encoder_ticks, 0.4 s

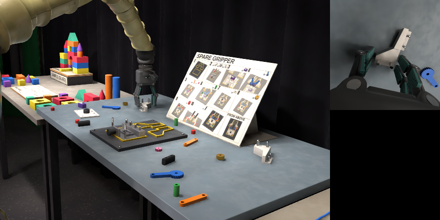R joints 115 -19 19 61 -13 -53 144, 877 165 26, 0 0 -100, -93 37 0, 64. Torso joints 616. Base. Camera -122 -1125 408, 63 73 -25, 76 -65 2
3352,1836,2267,2742,1901,1442,3691,64,616,0,0,2048

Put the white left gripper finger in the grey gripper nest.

3352,1836,2267,2742,1901,1441,3690,55,616,0,0,2048
